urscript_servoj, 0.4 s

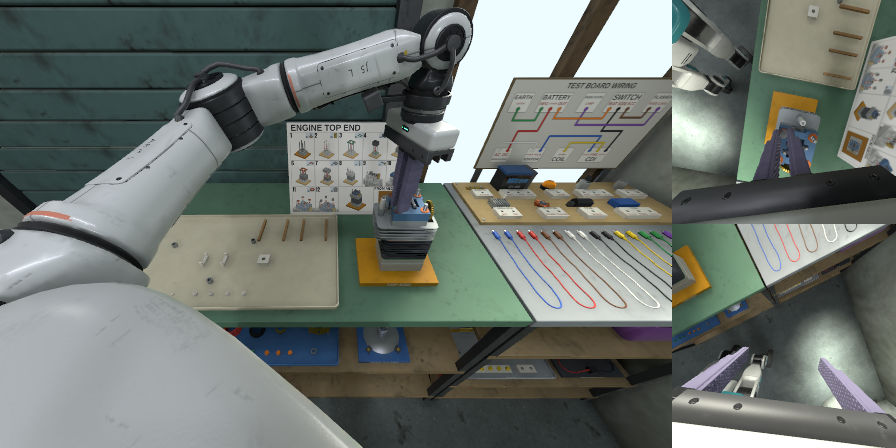R joints -28 129 46 102 -54 93 -142, 405 -302 299, 0 0 -100, 0 -100 0, 128. L joints 101 27 -82 77 -83 105 -164, 523 145 230, -1 0 -100, 59 80 0, 13. Torso joints 390. Base. Head 34 42. Camera 140 47 506, 62 42 -67, 56 -83 0
servoj([-0.4812, 2.2548, 0.8018, 1.7870, -0.9451, 1.6183, -2.4833]) # right
rq_move(0) # right
servoj([1.7606, 0.4637, -1.4329, 1.3472, -1.4458, 1.8275, -2.8666]) # left
rq_move(229) # left
set_torso([0.390])
set_base([0.000, 0.000, 0.0000])
set_head([0.5931, 0.7314])

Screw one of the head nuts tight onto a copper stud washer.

servoj([1.7618, 0.4625, -1.4321, 1.3448, -1.4453, 1.8292, -2.8763]) # left
rq_move(199) # left
set_base([0.000, 0.000, 0.0003])
